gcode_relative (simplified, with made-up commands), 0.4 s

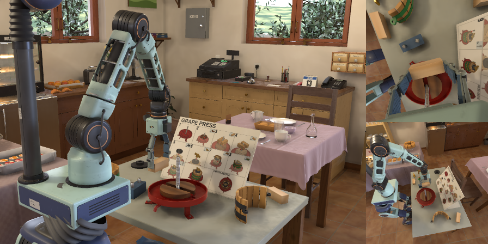R 438 67 151, 0 1 -100, 100 7 0, 93. Base. Camera -727 -914 674, 78 58 -23, 60 -80 1

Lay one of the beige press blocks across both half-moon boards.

G91 G1 X-18.8 Y-65.4 Z-13.8 A-0.2 B0.0 C-3.5 S79.7
